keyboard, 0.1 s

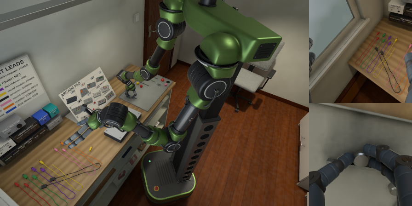R -139 1163 1194, 0 100 0, -97 0 25, 16, tips 0 -18 145, 12 12 147, -12 18 146. L -293 662 444, -81 53 -25, -7 34 94, 126, tips 0 75 145, 12 -75 147, -12 -74 146. Base. Camera 1184, 5 72 70, 100 -7 0

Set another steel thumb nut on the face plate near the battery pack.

R> a1 r5 x16 thumb 0 -2 1 middle 0 2 0
